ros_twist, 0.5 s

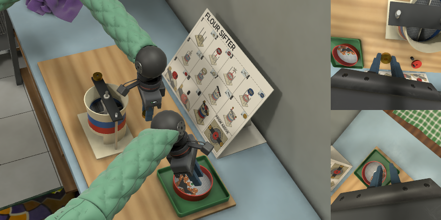R 958 -34 158, 46 -9 -88, -19 -98 0, 20. L 813 191 166, 0 0 -100, -27 96 0, 27. Base. Camera 779 -906 1369, 5 68 -73, 100 0 7

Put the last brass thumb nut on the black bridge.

right_twist: {linear: {x: 0.000, y: 0.000, z: 0.000}, angular: {x: 0.00, y: 0.00, z: 0.00}}
right_gripper: {position: 0.020}
left_twist: {linear: {x: -0.116, y: -0.035, z: 0.100}, angular: {x: 0.00, y: -0.01, z: 1.79}}
left_gripper: {position: 0.000}
cmd_vel: {linear: {x: 0.000, y: 0.000}, angular: {z: 0.000}}
